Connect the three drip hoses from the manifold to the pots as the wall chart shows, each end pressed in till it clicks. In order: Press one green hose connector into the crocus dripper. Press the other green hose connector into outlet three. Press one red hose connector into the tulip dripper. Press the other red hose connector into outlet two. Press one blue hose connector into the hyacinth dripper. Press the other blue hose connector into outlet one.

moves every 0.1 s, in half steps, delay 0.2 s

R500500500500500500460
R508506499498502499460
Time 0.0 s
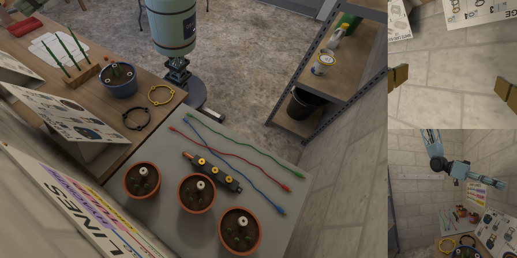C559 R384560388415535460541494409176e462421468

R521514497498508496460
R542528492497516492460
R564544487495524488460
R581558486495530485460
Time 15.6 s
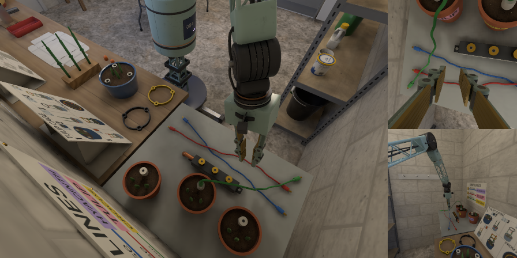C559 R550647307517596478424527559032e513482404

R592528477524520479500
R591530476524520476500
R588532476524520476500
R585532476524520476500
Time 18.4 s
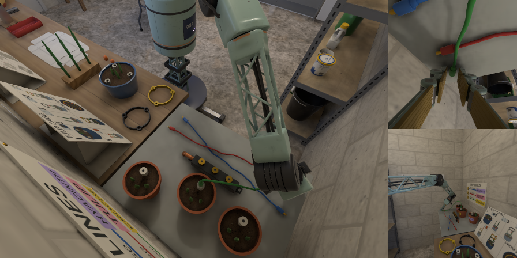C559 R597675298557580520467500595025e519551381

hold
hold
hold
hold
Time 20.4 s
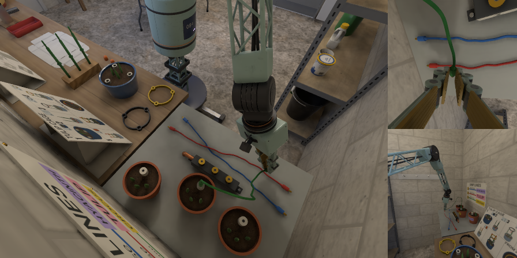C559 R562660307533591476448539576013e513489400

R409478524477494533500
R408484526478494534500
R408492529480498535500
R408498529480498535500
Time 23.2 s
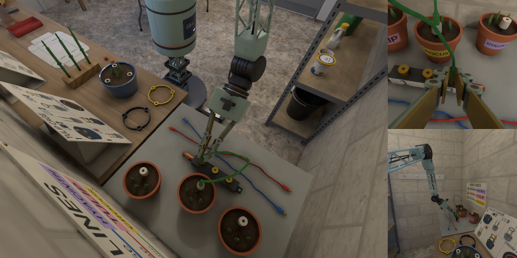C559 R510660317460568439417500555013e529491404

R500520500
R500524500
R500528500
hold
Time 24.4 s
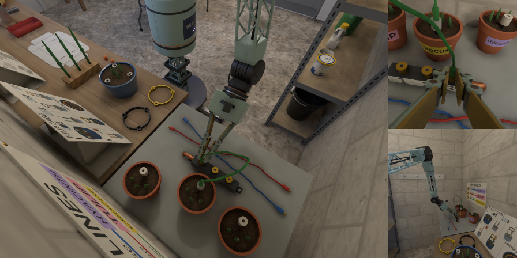C559 R510663317459567439417500555013e530494403

R500500500
hold
hold
hold
R503496505500502494500
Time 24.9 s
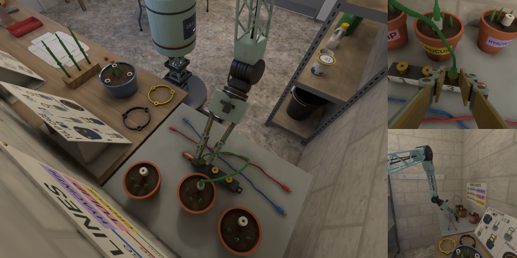C559 R510663317460568439416500555032e529493403

R511492509501506490500
R518490513500512482500
R525492514501518474500
R526492512501520469500
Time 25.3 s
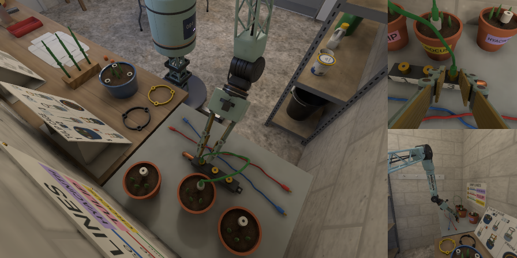C559 R512662318462571440419506558032e528490405

R530494511502520467500
R532496509503520466500
R536496508503522466500
R540496506503522466500
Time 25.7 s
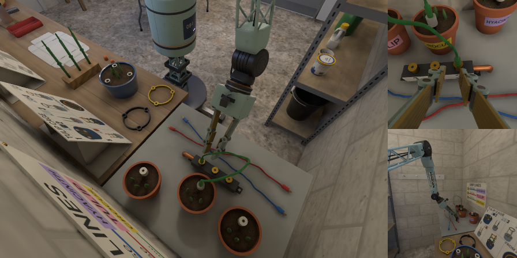C559 R518660321470578446432523570032e526484407

R544500504503520466500
R547498501503520466500
R548500497503520466500
R555500492503520466500
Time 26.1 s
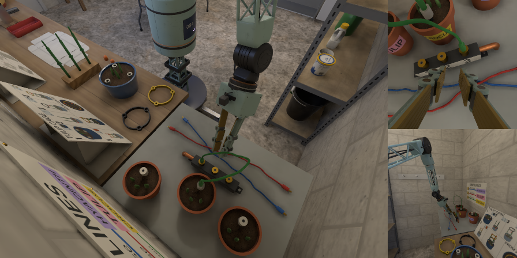C559 R527660322481585451451535580032e525481409

R556502491503520466500
R559502485503520466500
R560504481503520466500
R562504475505520464500
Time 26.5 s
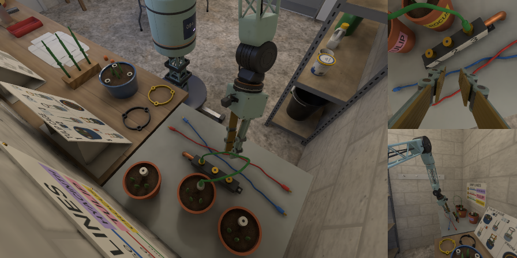C559 R538660320493589455474542587032e524480409

R563502470505520464500
R563500465503520466500
R564500460503520466500
R560500459502518467500
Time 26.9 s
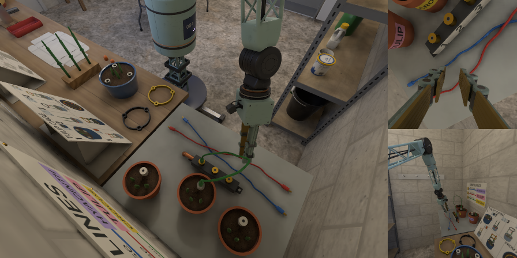C559 R551661315506590457499543590032e523483407

R554498457502516470500
R554496454504516469500
R558496449503516466500
R557498447503518466500
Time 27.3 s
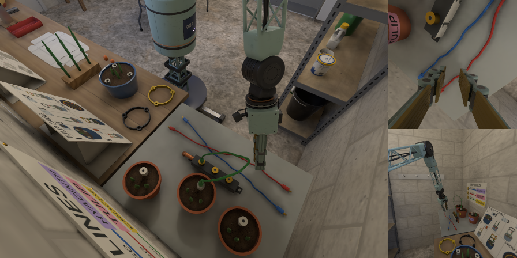C559 R561662310517589458517539590032e523487405

R557500447505518464500
R555498450505520464500
R551500454505520464500
R547502462505520464500
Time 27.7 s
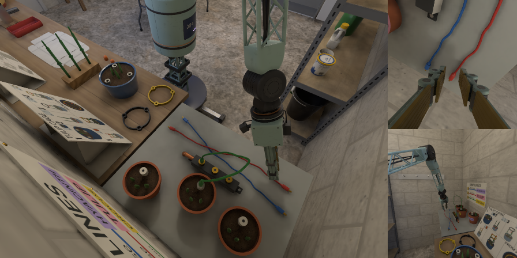C559 R574663299533585458541527587032e522495399

R542506468506518466500
R531512477508518467500
R522514484507518471500
R511514491507514477500
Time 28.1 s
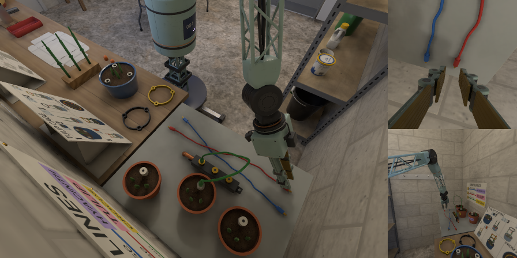C559 R583664293545578457558511581032e521502395

R507510495503508484500
R503506497502504491500
hold
hold
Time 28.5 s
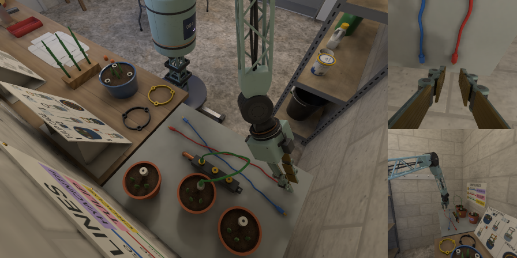C559 R584666292550575457565501576032e520506393

R500502500498500499500
R500500500
hold
hold
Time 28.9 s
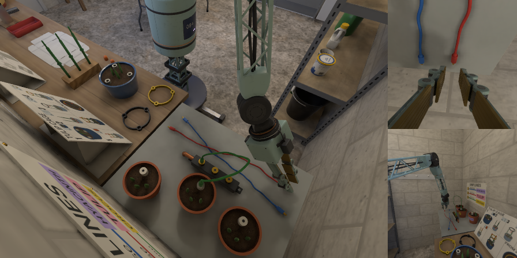C559 R584666292551574456565500576032e520507393

R500512500500500500493
R500526500
R500538500
R501538498500502500500
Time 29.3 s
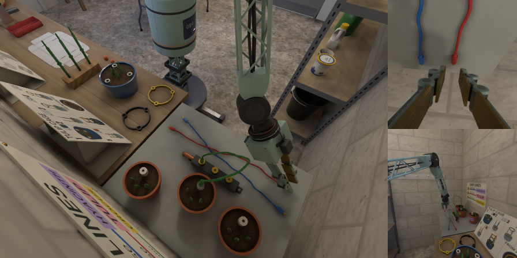C559 R584669292551574456565500576025e520508392

R501528498
R500518500
R500508500
hold
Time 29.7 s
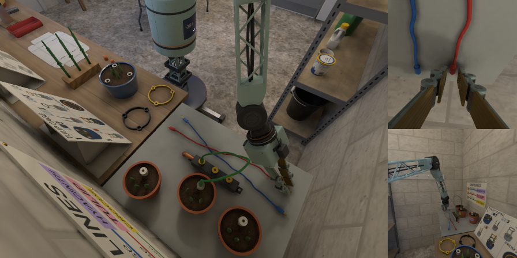C559 R585675292551574456565500576025e521513391

R500500500
R500500500500500500475
R500500500
hold
hold
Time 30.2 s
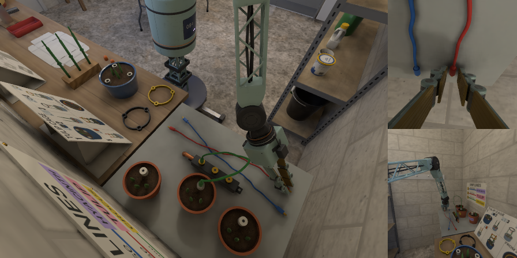C559 R585675292551574456565500576024e521514390

hold
hold
hold
hold
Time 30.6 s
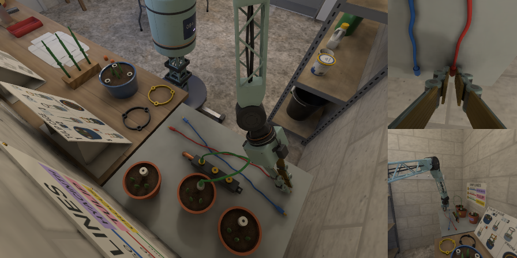C559 R584675292551574456565500576013e521514390

R498494499500496503500
R496486499499492507500
R487474497498484514500
R481468494496478523500
R474464488493474526500
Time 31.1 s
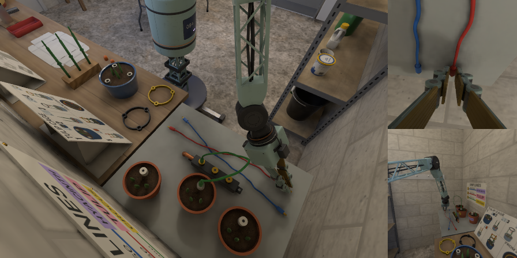C559 R583672291549576458561505579013e520511391

R471462485492474527500
R468462482492474527500
R465464482490474526500
R463462481489476528500
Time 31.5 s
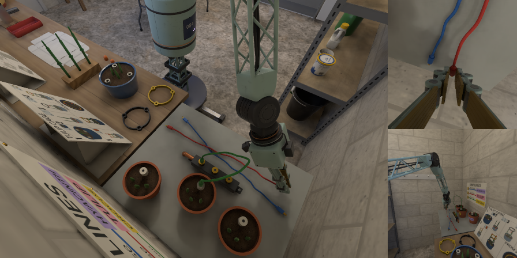C559 R578666289543582462544518588013e519506393

R464460484489476528500
R464460484489476528500
R462462483489476528500
R462460483489476528500
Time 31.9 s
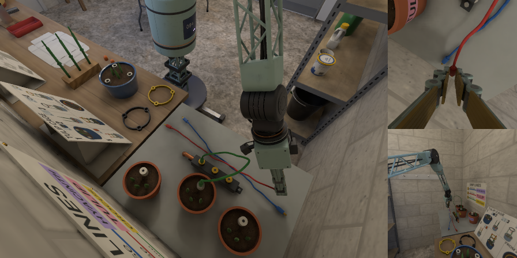C559 R570657284534586462520533592013e517499395

R464462484488476529500
R462466483489476530500
R463464481489476530500
R462466480491478532500
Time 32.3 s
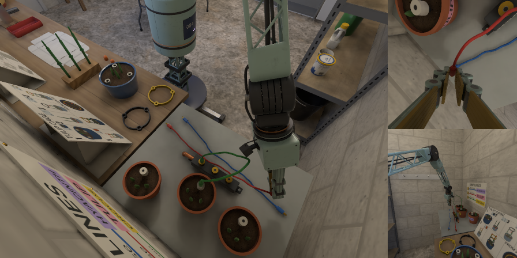C559 R562648280524588460495542591013e516494398

R462468480491478532500
R462472480491478532500
R462474480491480532500
R465476480489480533500
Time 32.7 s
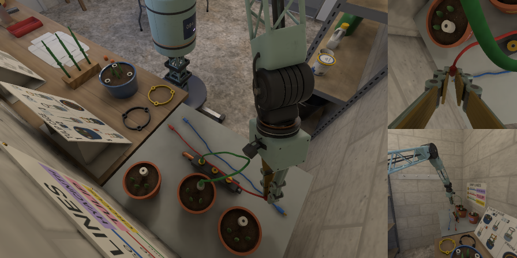C559 R555642276514589458474545585013e516492399

R467478479489480533500
R467482479491482535500
R469486481491482535500
R472492481490482536500
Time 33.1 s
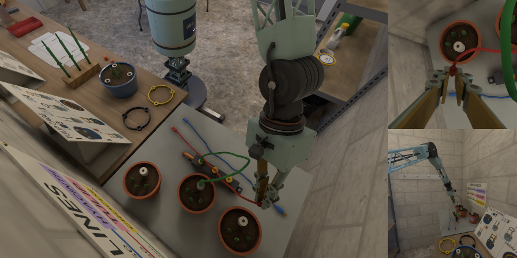C559 R547636271501588452449541575013e517490400

R473494482490482536500
R478498483490482536500
R479500484491482535500
R482504487491482535500
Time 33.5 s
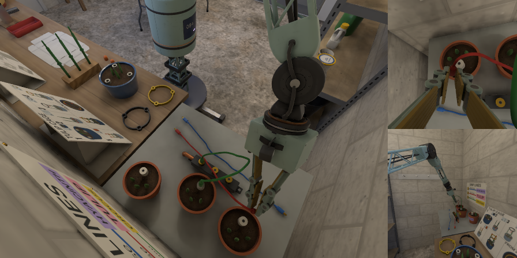C559 R541635267487583446430531564013e521492401

R484508488492482536500
R488512492491482535500
R491516495491482535500
R496516499492482530500
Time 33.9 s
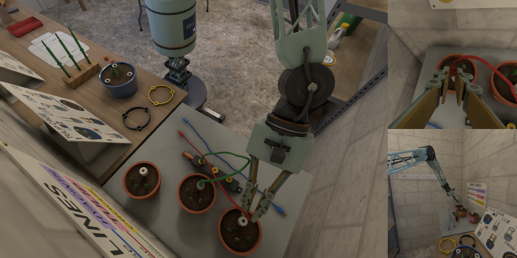C559 R538636264477576439416516551013e525495400

R498516499493486526500
R500514503496490520500
R502510501497492513500
R500504503
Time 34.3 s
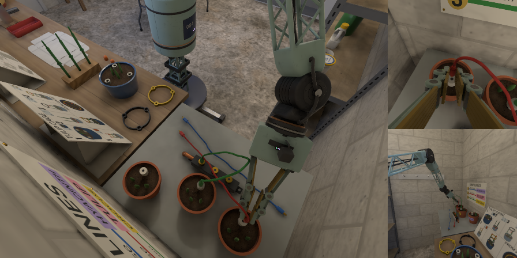C559 R537638264471568433409502541013e529499400

hold
hold
hold
hold
